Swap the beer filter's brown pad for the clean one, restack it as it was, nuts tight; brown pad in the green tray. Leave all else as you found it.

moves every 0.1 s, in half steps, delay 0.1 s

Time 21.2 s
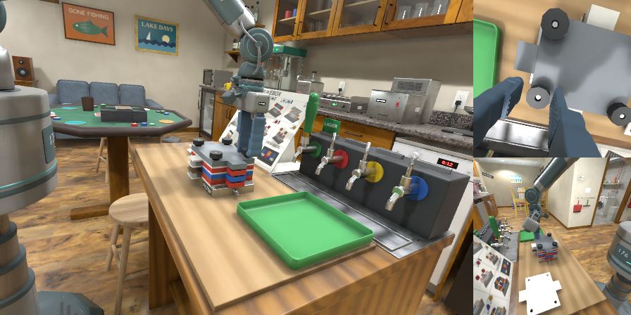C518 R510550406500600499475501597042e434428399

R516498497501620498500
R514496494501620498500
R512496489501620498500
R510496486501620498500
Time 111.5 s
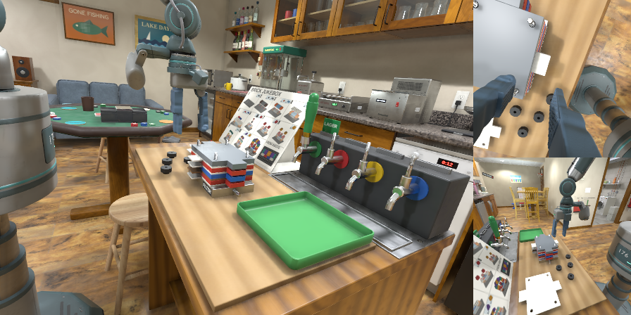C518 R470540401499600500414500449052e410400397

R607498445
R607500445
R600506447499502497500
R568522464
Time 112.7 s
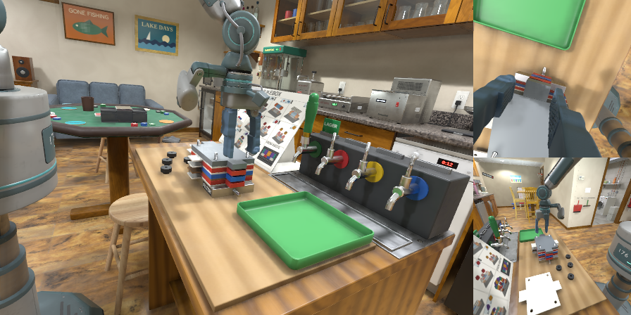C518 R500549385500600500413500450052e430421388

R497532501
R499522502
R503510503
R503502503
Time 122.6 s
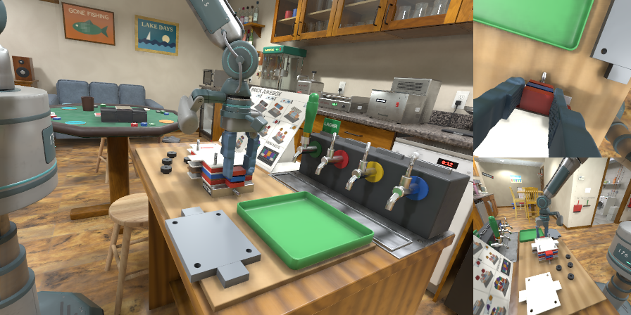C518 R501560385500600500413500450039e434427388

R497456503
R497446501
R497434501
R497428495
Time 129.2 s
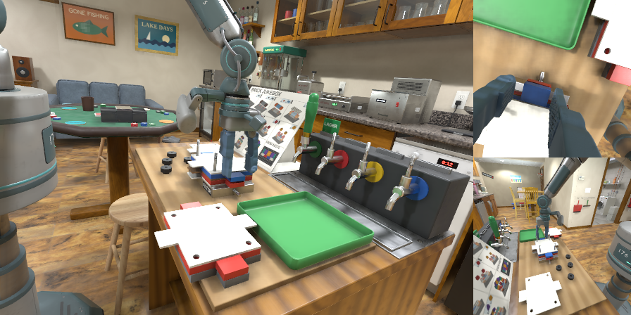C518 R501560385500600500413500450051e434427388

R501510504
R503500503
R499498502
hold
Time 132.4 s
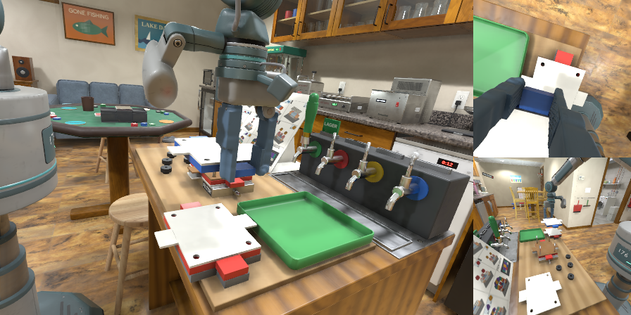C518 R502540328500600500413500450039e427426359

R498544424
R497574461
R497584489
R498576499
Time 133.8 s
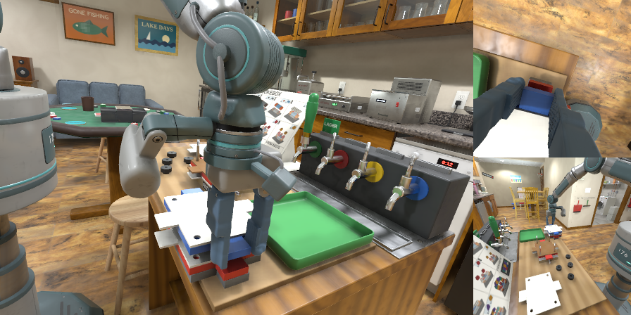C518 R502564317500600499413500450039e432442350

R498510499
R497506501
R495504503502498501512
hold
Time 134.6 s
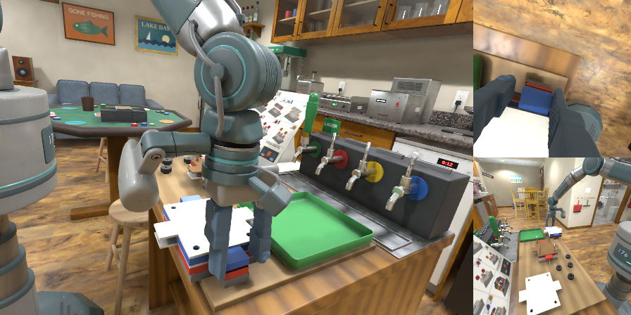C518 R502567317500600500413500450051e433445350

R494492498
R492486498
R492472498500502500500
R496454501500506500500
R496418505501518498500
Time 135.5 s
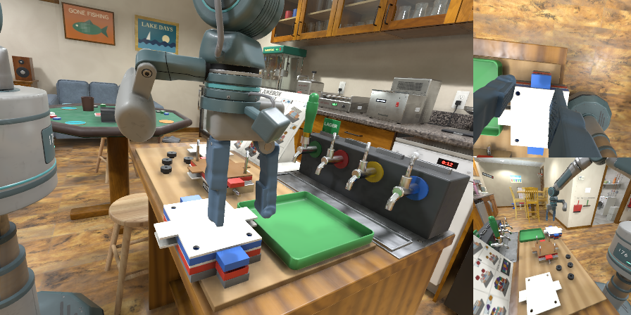C518 R500546320501600499404500472051e427429354

R455484624502550501500
R453498632502548501500
R453498632502548501500
R453498632502546501500
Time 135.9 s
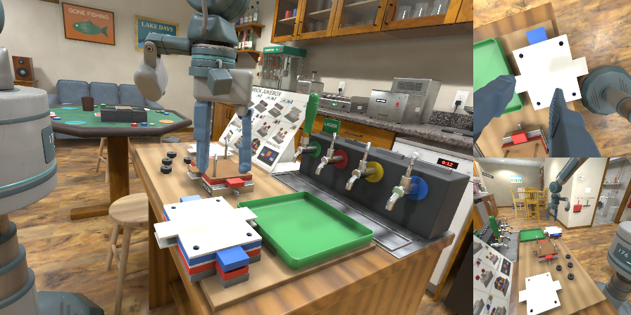C518 R490540349501600499401501514051e420412372

R455498633502546501500
R455498631502546501500
R457498631502548501500
R457500631502548501500
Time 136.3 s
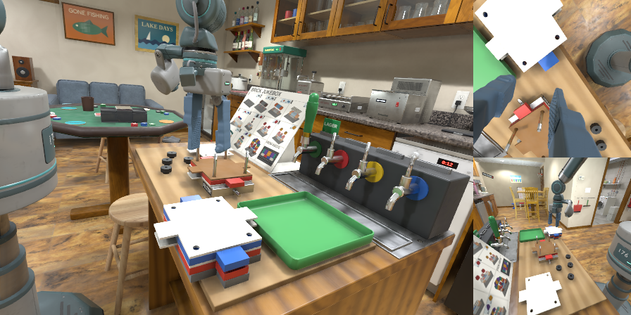C518 R481540373501600499410501544051e416406382

R459508625504548501500
R471542602504552501500
R484576572502552501500
R494582540502542501500
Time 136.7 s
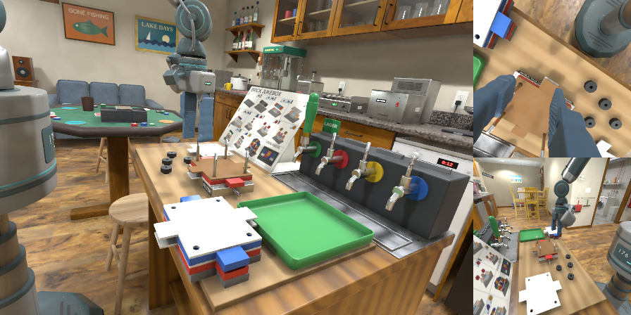C518 R473546401500600499436501577051e418407398

R499562516503528499500
R497532501
hold
hold
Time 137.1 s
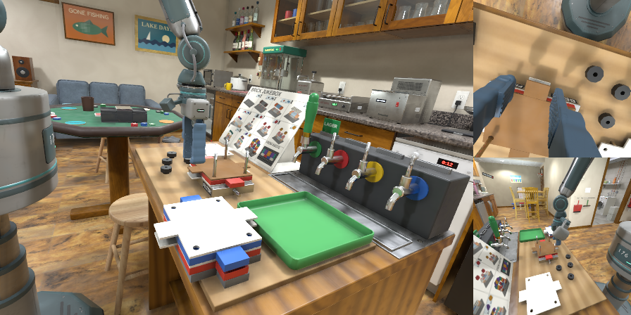C518 R473558404500600500450500587051e423412399

hold
R499514502
R500530500
R500536500
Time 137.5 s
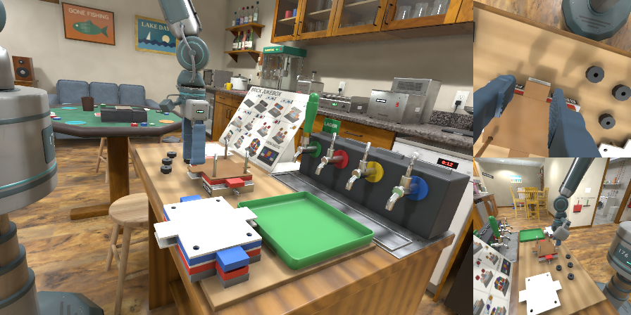C518 R473559404500600500450500587051e423413399

R498532499
R499522497
R499510496
R501502496
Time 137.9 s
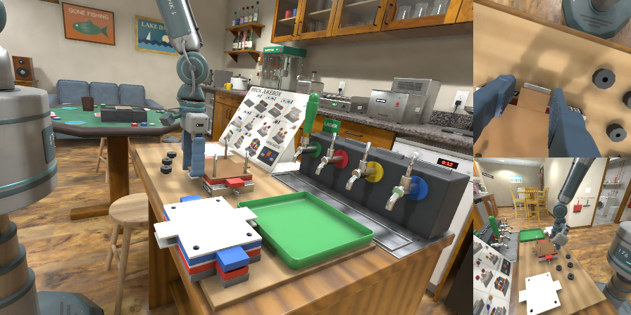C518 R474567404500600500450500587051e428418399

hold
hold
R497496501500502500485
hold
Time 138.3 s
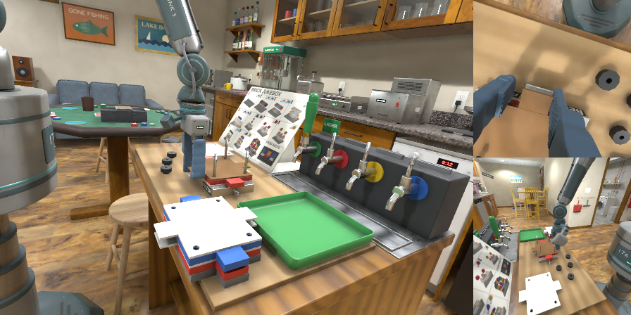C518 R474567403500600500450500587051e428419399

hold
hold
hold
R498498499500500500496
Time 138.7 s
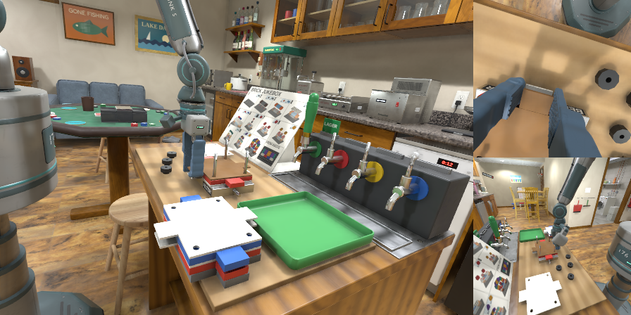C518 R474567403500600500451500587039e428419399

hold
hold
hold
R497486501
R499470502
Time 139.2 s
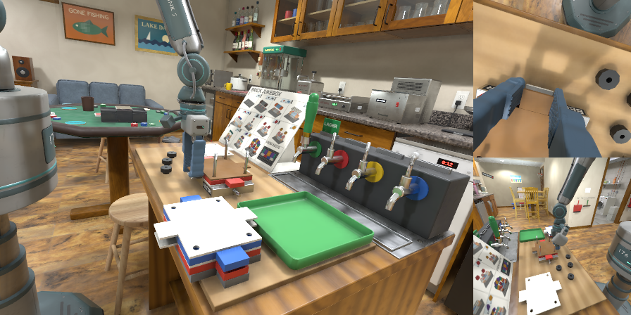C518 R474567403500600500451500587039e428419399

R499454502
R499446502
R499442502
R500440500
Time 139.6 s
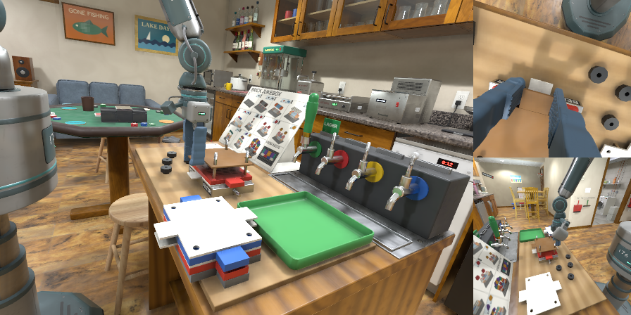C518 R474557403500600500450500587039e424414398

R503430497
R510424488
R537444461
R567472431
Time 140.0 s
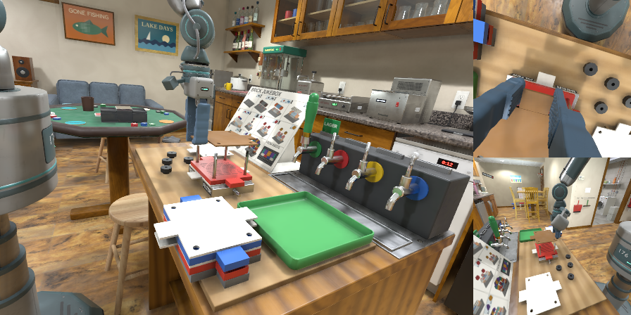C518 R476543401500600500451500587039e416406397

R583494415500500500500
R586498412
R584496413
R582496412
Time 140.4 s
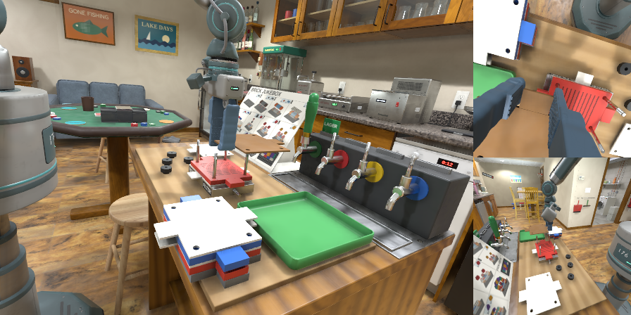C518 R494542383499600501451499587039e423412388

R582496412
R584498413
R582506417
R574518423499498497500
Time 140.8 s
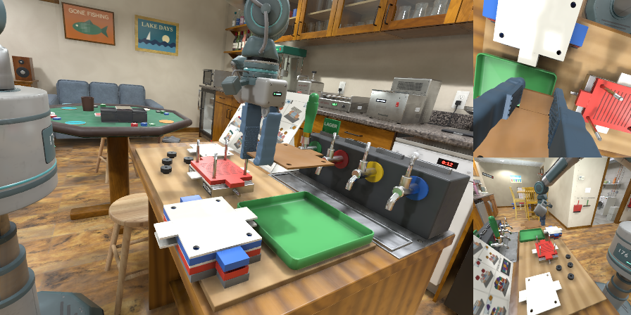C518 R513542365499600501451499587039e432425378

R550548446
R525578474
R506588494
R499580502
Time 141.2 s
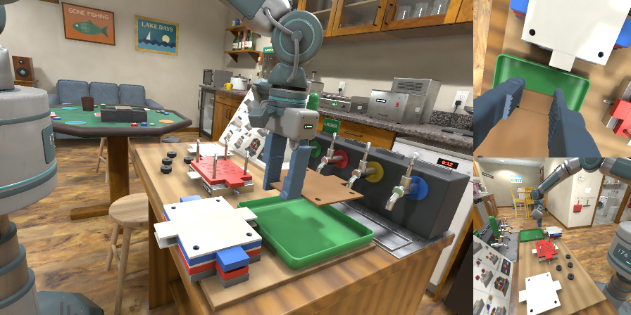C518 R523557354499600500450499586039e441446371

R497556503
R497532503
R497510501
hold
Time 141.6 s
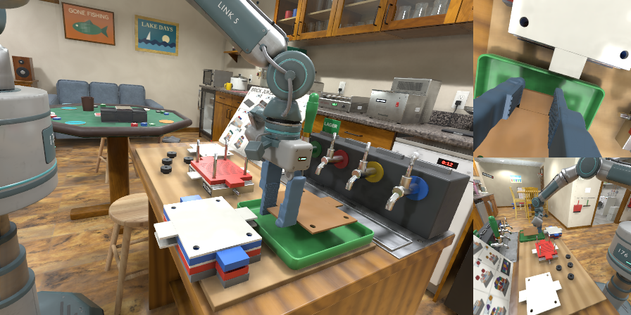C518 R523566355500600500450500586039e443451371

hold
R496510501496502505500
R493522502493502510500
R495528503495500509500
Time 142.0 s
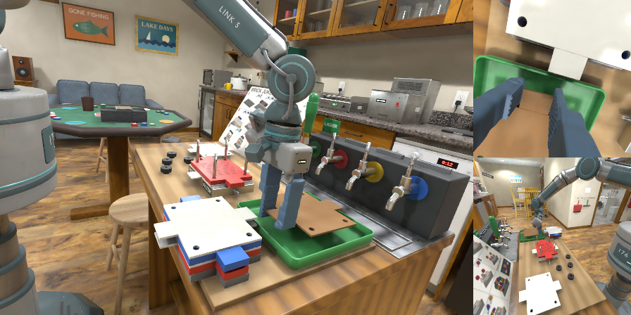C518 R522569355496600498451500587039e444455372

R497522501
R496512499
R496504499499500497512
hold
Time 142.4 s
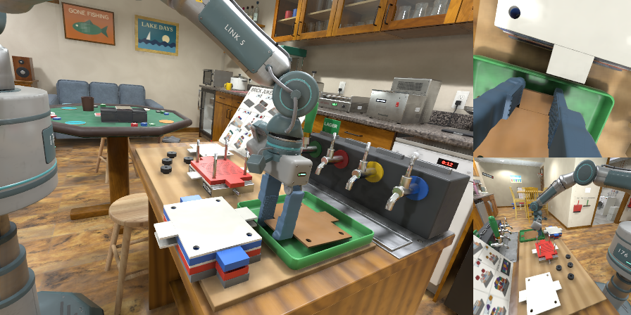C518 R522573355495600497450500587039e445458372

R497496501500500500500
hold
R497498501
hold
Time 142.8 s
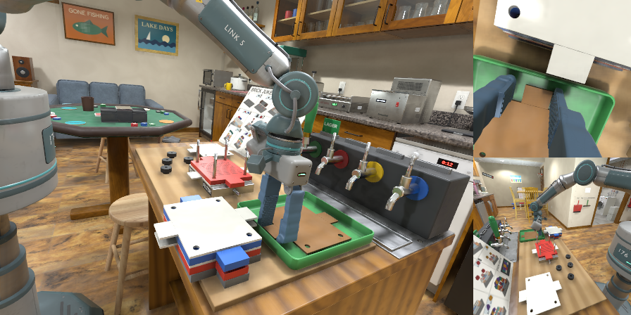C518 R522573355495600497450500587051e445459372

hold
hold
R495492503
R494486506
R494472505
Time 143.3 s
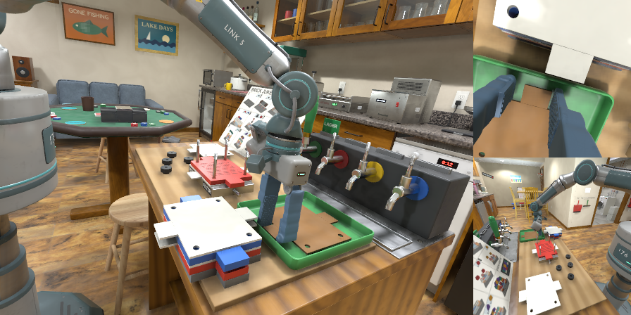C518 R522572355495600497450500587051e445457373

R495454503501500498500
R497420501504500493500
R499390504505500489500
R491378516504500493500
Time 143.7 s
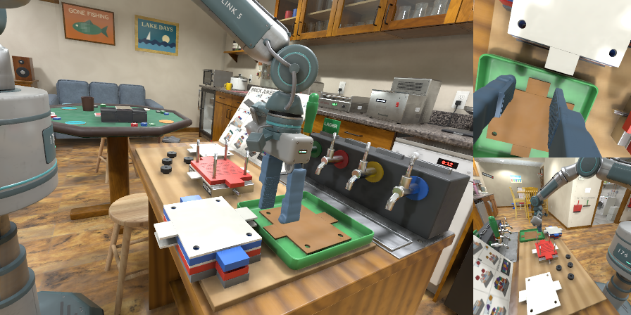C518 R522556356499600499450501587051e441444373

R479388533
R460428567
R443470597
R435492614
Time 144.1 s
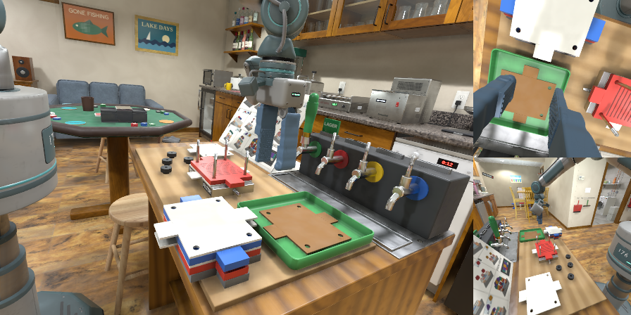C518 R514541369500600500450500587051e433427380

R435496614
R435498614
R436498612
R434496611502500501500
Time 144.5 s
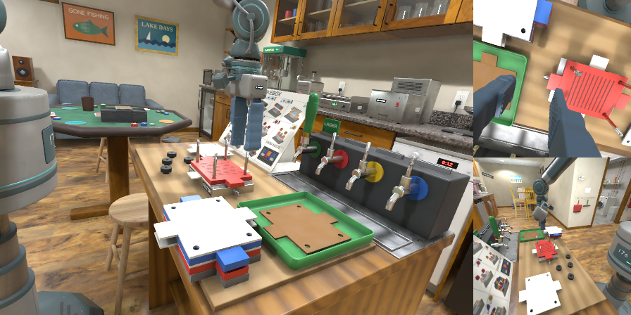C518 R501541393500600499450501587051e426416393

R433496613
R435498614
R435498614
R436498612
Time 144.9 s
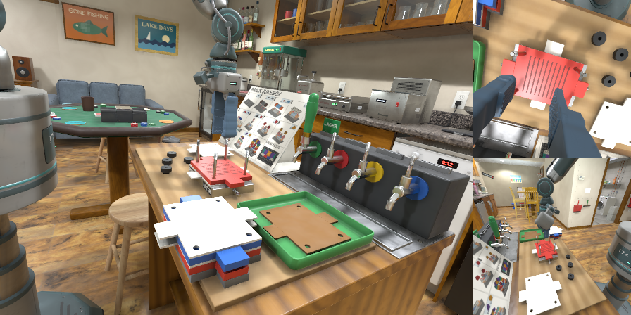C518 R489541415500600499450501587051e421411402

R436496612
R436496612
R435498614
R435498614
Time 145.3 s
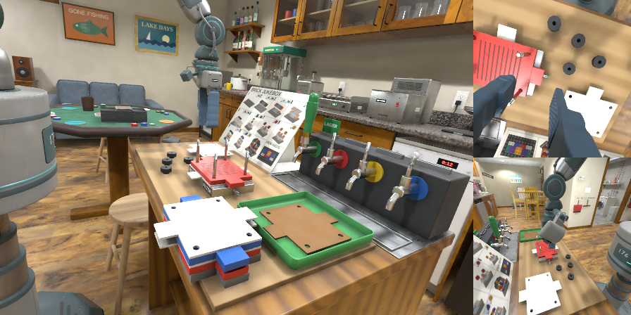C518 R476541439500600499451501587051e414407414

R436500612
R439512609
R445534596
R466572563
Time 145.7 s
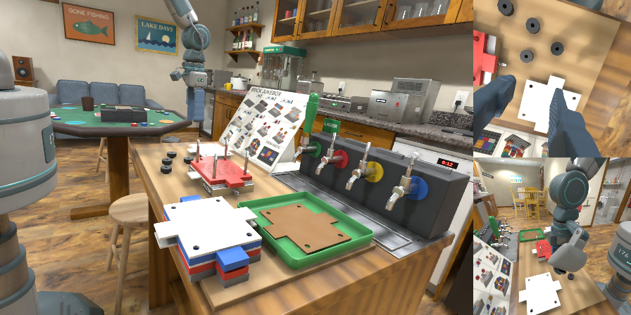C518 R462543462501600499450501587051e408407427

R486604525
R497598503
R499568497
R499532497
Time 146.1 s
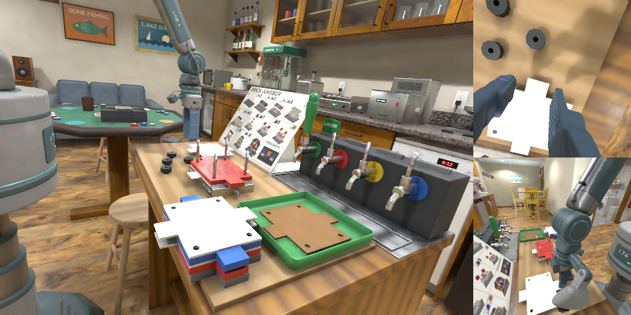C518 R459562468500600499450501587051e414418437

hold
R501498498
hold
hold
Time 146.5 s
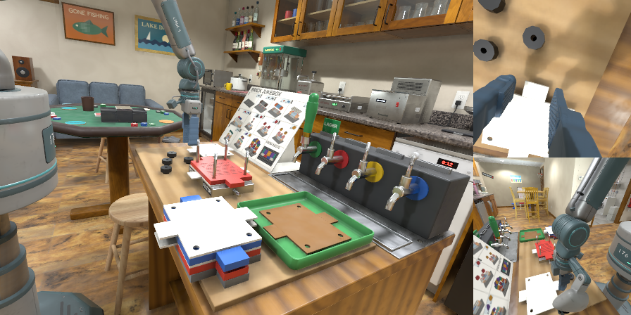C518 R459565468500600500450500587051e416421438

hold
R499498497
R501498496
hold
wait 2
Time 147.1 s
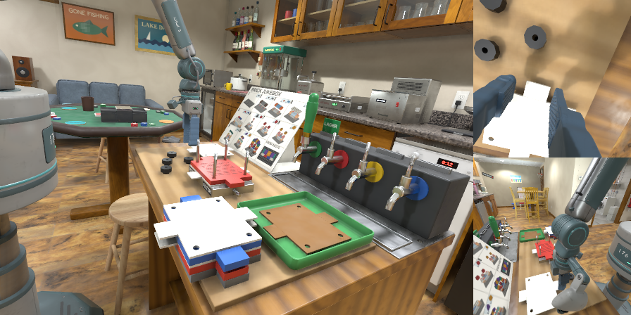C518 R460565468500600500450500587051e416421438

R500512500
R500528500
R500536500
R501534498
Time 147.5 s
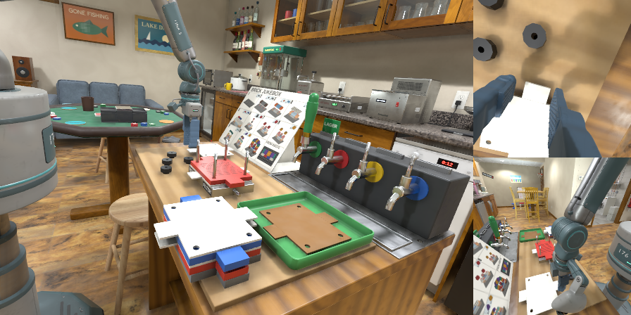C518 R460568468500600500450500587051e417423439

R501524496
R500512492
hold
hold
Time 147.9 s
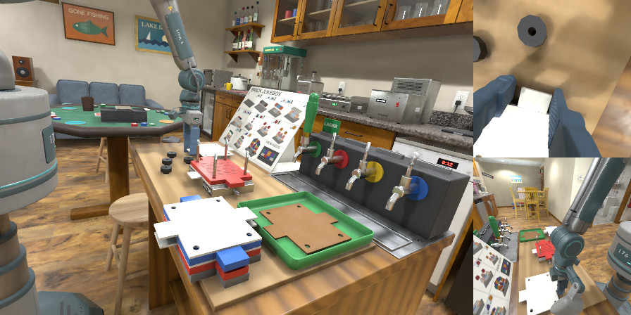C518 R460574467500600500450500587051e420427440

hold
R498498499500500500485
hold
hold
hold
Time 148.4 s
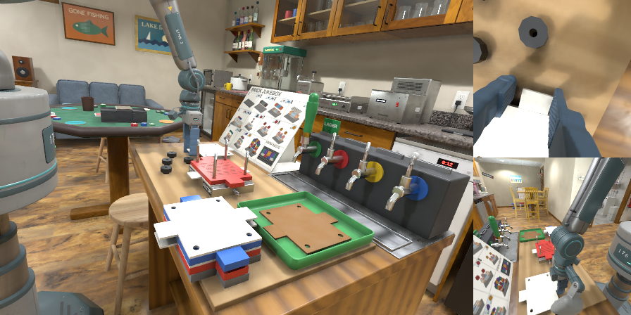C518 R460574467500600500450500587039e420427440

hold
hold
R500498500500500500496
hold
hold
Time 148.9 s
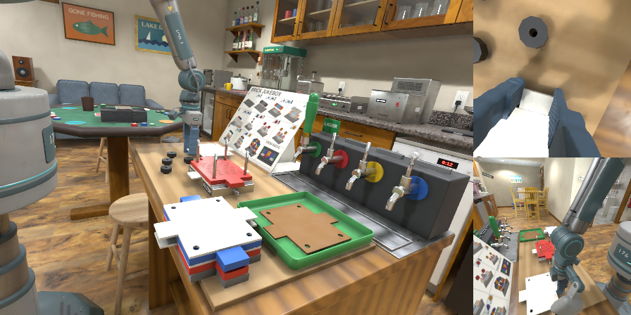C518 R461574467500600500450500587039e420427440

hold
R499480497
R499458497
R498428499
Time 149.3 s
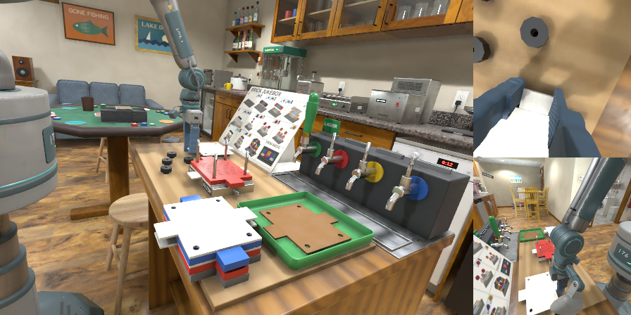C518 R461571467500600500450500587039e420426439

R497406497
R499394489
R503400476
R511420445
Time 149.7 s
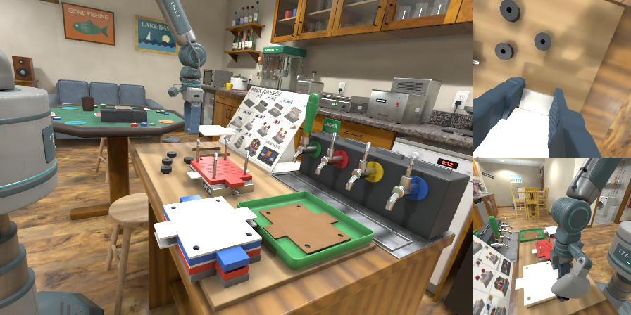C518 R461549465500600500450500587039e410411432

R517444411
R522472388500500500500
R525490380
R526498376
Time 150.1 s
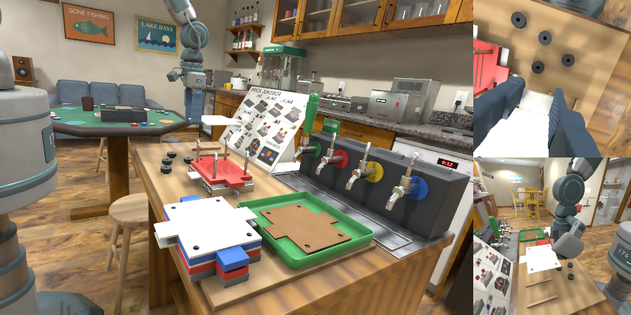C518 R465542446500600501450499587039e409405422

R526498376
R526498376
R523500377
R521508385
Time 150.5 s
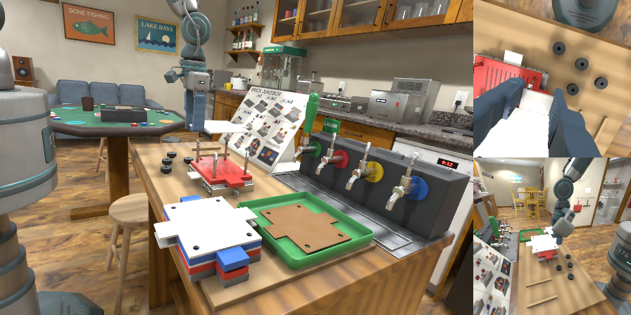C518 R471542417500600501450499587039e413403404

R518516403
R512524441
R505526476
R499516497
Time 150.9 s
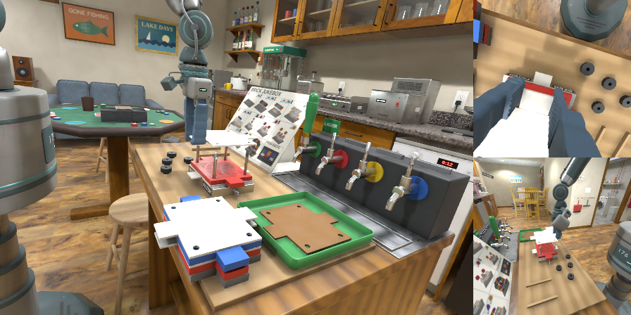C518 R474546403500600501450499587039e416405398

R497504501
hold
hold
hold
hold
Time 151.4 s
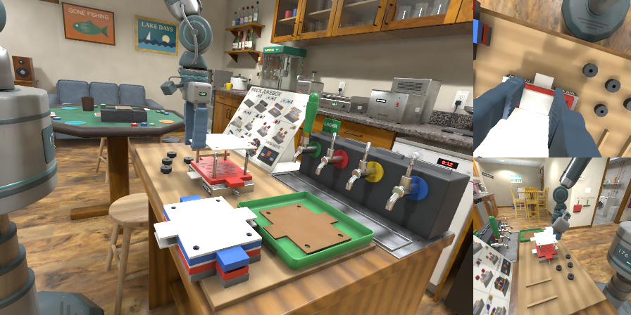C518 R474548403500600500450500587039e417407398

R497496503
hold
hold
hold
R496504499500498500500
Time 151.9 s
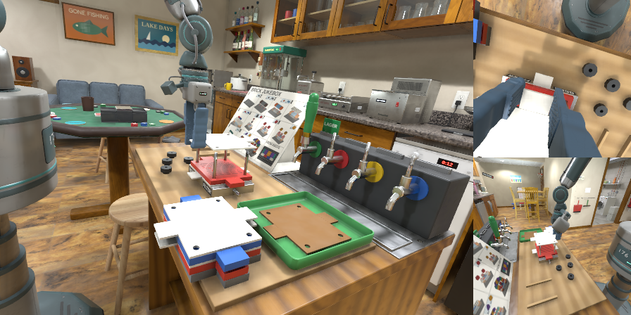C518 R474548403500600500450500587039e417407398

R496510499
R496514499
R497512501
R497512501
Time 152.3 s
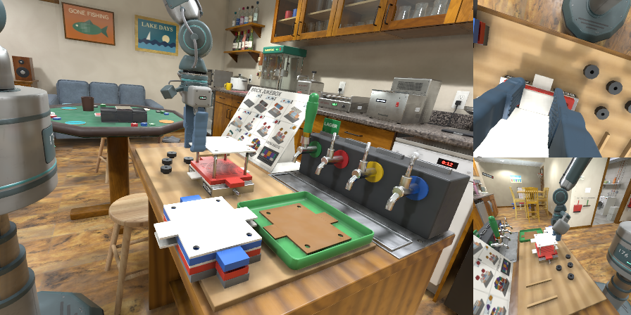C518 R474550403500600500450500586039e419408398

R497510501
hold
R498500499
hold
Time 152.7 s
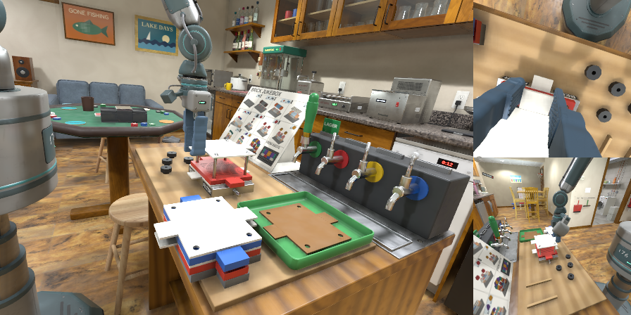C518 R474553403500600500450500586039e420409398

hold
R496500501
R496506501
R496512499
R498514499
hold
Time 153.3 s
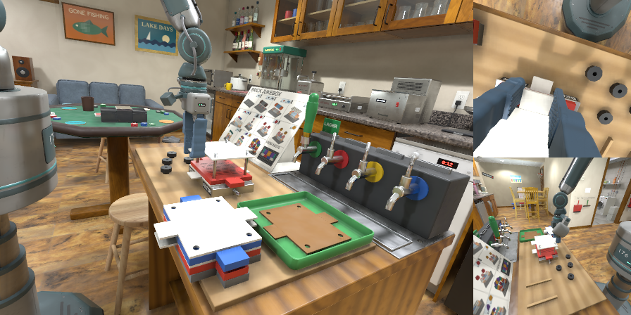C518 R474554403500600500450500586039e421411398

R497500501
hold
hold
R497510501
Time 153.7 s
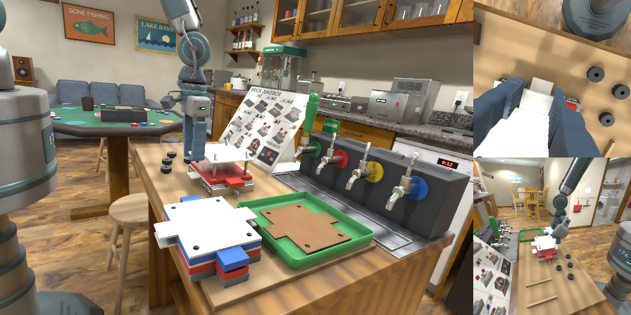C518 R474556403500600500450500586039e422411398

R497524501
R497534501
R498534499
R498530499
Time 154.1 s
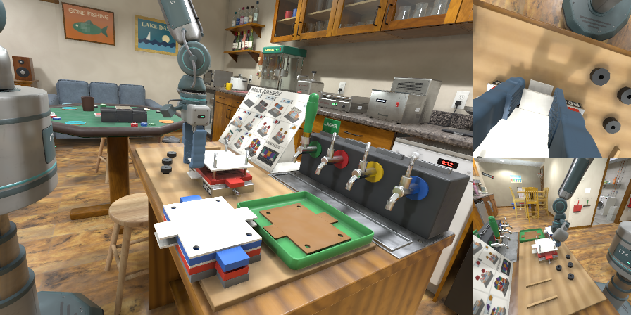C518 R474562403500600500450500586039e425415398

R498526499
R497516501
R496506501500500500512
hold
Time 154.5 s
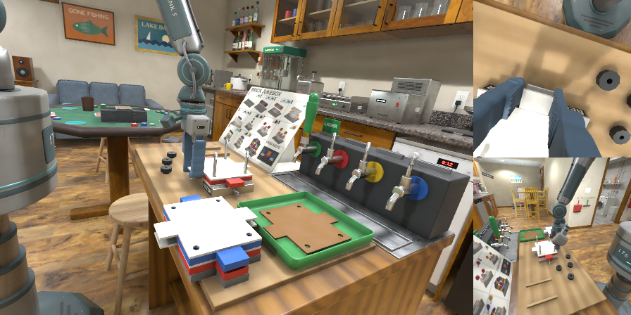C518 R474567403500600500450500586039e428419398

hold
hold
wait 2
R497494503
R496488507
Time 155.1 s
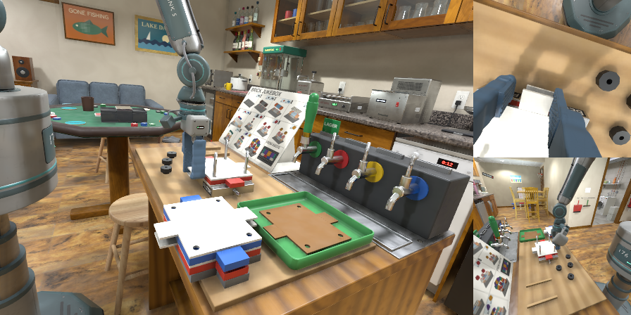C518 R474567403500600500450500586051e428419398

R494472505501498498500
R496454501501494498500
R494420498500482500500
R495396490500466500500
